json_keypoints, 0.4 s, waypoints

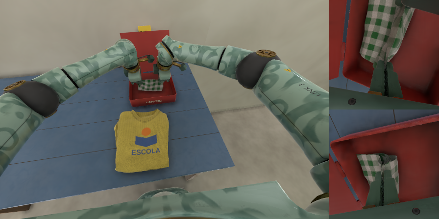R 659 -47 82, 31 12 -94, -95 -3 -32, 3. L 659 61 85, 33 -10 -94, -94 -4 -33, 3. Base. Head -7 54. Camera 160 -9 509, 58 -7 -81, -12 -99 0
{"right": {"points": [621.0, -61.7, 194.7, 669.5, -47.0, 85.4, 647.8, -47.5, 78.1]}, "left": {"points": [619.9, 72.5, 197.3, 648.6, 60.2, 80.8, 669.9, 61.0, 88.2]}, "base": [0.0, 0.0, 0.000], "head": [-0.120, 0.949]}

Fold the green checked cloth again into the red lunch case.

{"right": {"points": [610.8, -62.1, 175.4, 645.9, -47.7, 61.1, 626.4, -48.2, 56.8]}, "left": {"points": [609.7, 72.3, 178.2, 627.4, 59.5, 59.7, 646.8, 60.1, 64.2]}, "head": [-0.119, 0.946]}
